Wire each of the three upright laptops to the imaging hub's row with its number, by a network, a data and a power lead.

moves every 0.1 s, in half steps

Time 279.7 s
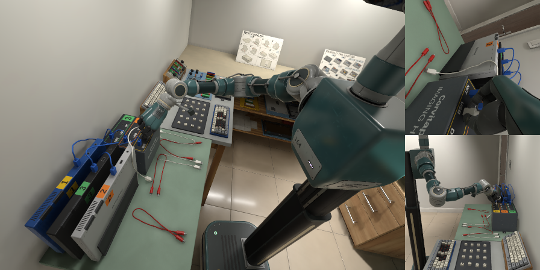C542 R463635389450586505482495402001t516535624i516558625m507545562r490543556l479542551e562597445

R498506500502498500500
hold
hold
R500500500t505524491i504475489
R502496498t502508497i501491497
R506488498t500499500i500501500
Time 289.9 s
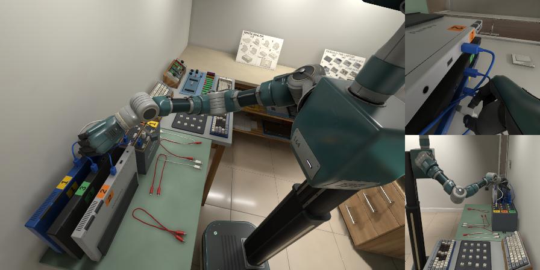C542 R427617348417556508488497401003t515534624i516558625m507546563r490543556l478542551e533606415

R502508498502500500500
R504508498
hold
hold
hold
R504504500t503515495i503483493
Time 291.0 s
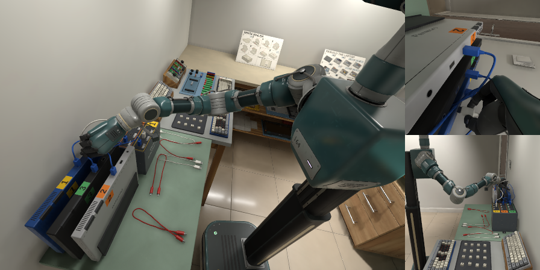C542 R428617348419558508488497401003t513534624i517558626m507546563r490543556l478542551e533606415

R500500498494504470500t503511497
R500500498493504468500
R500500500493504468500
R498500500493502468500i502487496
R498500500493502468500
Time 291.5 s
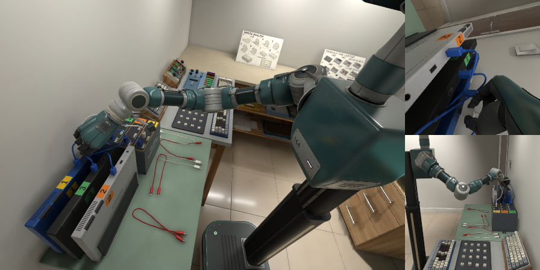C542 R428617348437578506484494402003t513534624i516558626m507546563r490543556l478542551e527600412

R500500500493504468500
R502500498
R504500498499502492500
R504502498500500498500
hold
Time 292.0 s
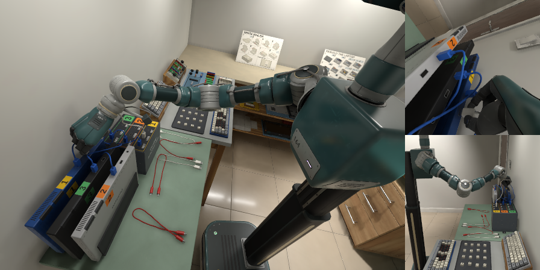C542 R428617348449586504481494402003t513534624i516558626m507545563r490543556l478542551e523597409

hold
hold
hold
hold
hold
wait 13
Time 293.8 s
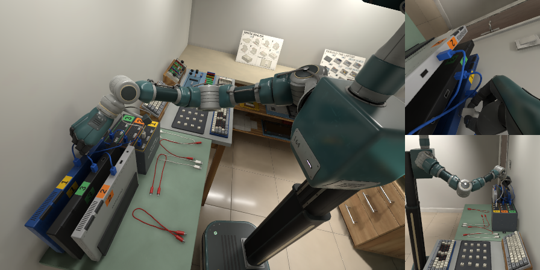C542 R428617348449586504481493402003t513534624i516558626m507545563r490543556l478542551e523597409

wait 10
R506504498500504498500t503515496i503483494
R508508497500508500500t504525491i505474488m500499501r500500501l501500501
R506512498500510500500t506532485i507467482
R504516500498510500500t507533485i507466482
R500520504496508500500r500501499
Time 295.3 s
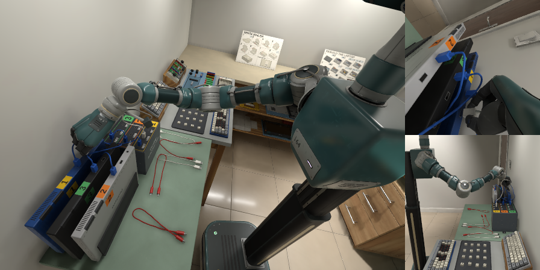C542 R429618347449586506475492403001t510535623i516558626m507544563r490543557l479542552e524598409

R499522508492504501500m500501499l500500499
R499524510488498499500
R501524512488496499500
R503524508498502498500
R506524502508510497500
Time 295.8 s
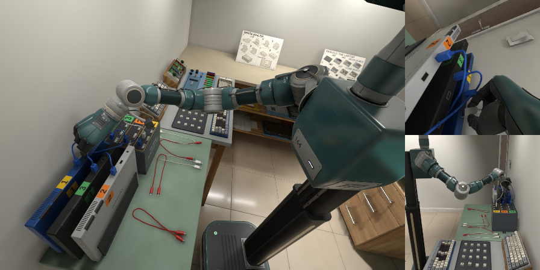C542 R429619348447585499475483405000t508538622i516560626m507545563r490543556l478542551e527601411

R502524498514514495500t510529487i507463481
R500522498515512493500
R498522504506502496500
R499516510496490500500
R503512508496486500500
